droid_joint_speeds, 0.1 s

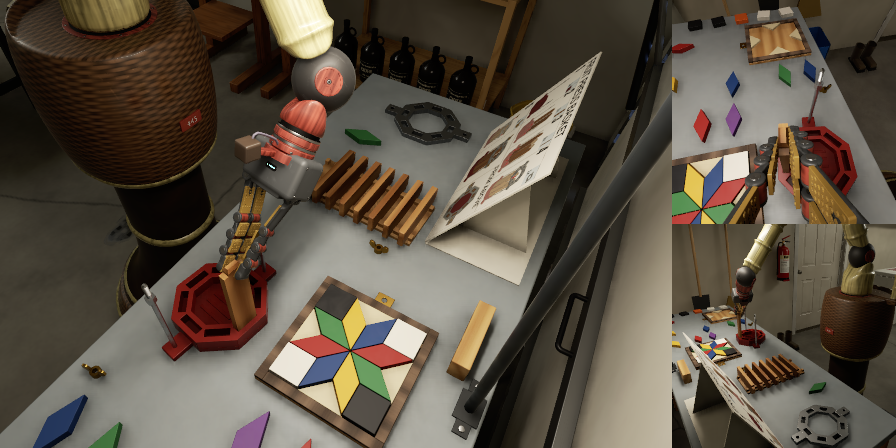R joints 10 29 37 80 -59 50 -46, 595 -284 182, -9 -65 -76, -99 14 -1, 11. Torso joints 355. Base. Camera 908 -548 719, -33 57 -75, 84 53 3

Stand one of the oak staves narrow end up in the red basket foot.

[0.00, 0.07, 0.03, -0.05, -0.04, -0.03, 0.07, 1.00, 0.000, 0.000, 0.000, 0.00]
